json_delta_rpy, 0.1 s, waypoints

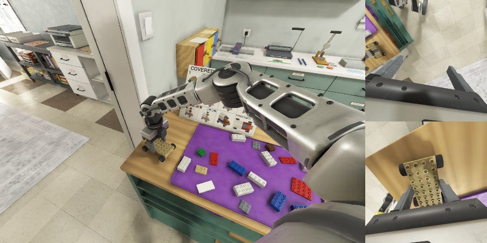R 531 -98 55, -1 0 -100, 54 -84 -1, 63. L 359 291 422, 0 0 -100, 0 100 0, 110. Base. Head -24 42. Camera 117 -34 560, 68 -30 -67, -41 -91 0

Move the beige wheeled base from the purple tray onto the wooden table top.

{"right": {"position": {"x": 0.3, "y": 1.1, "z": -21.6}, "rotation": {"roll": 0.1, "pitch": -0.2, "yaw": 0.1}, "grip": 0.48}, "left": {"position": {"x": 0.0, "y": -0.6, "z": 0.2}}, "base": {"forward": 0.7, "left": 0.0, "turn_left": 0.0}, "head": {"pan": 0.3, "tilt": -0.3}}
